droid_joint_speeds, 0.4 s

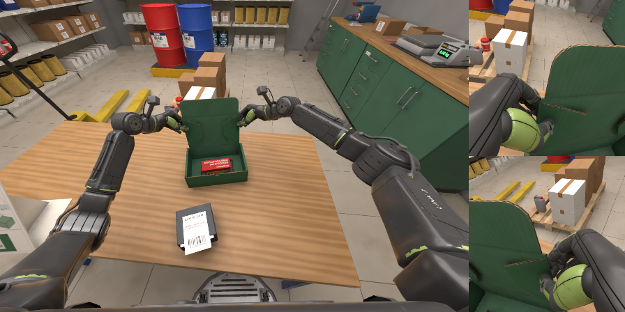R joints 74 25 -74 63 94 -39 35, 660 -26 993, -11 70 -70, 99 12 -4, 0, tips 15 46 118, 20 60 122, 5 61 122, -12 64 122, -27 66 109. L joints 40 27 -16 86 52 -63 41, 635 179 995, 15 -70 -70, -98 -20 -1, 0, tips 14 -46 120, 17 -59 125, 4 -60 125, -13 -59 122, -28 -58 109. Torso joints 448. Base. Head -1 48. Camera 103 -2 1415, 67 -1 -74, -2 -100 0

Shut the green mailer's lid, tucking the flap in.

[0.00, -0.06, 0.03, -0.11, 0.03, -0.02, -0.08, 1.00, 0.003, 0.012, -0.003, -0.001, -0.005, -0.001, 0.000, -0.005, 0.001, 0.000, -0.008, -0.001, 0.000, -0.008, 0.000, 0.00, 0.00, 0.00, 0.00, 0.00, 0.00, 0.00, 1.00, 0.000, 0.000, 0.000, 0.000, 0.000, 0.000, 0.000, 0.000, 0.000, 0.000, 0.000, 0.000, 0.000, 0.000, 0.000, 0.000, 0.000, 0.000, 0.000, 0.00, 0.00]
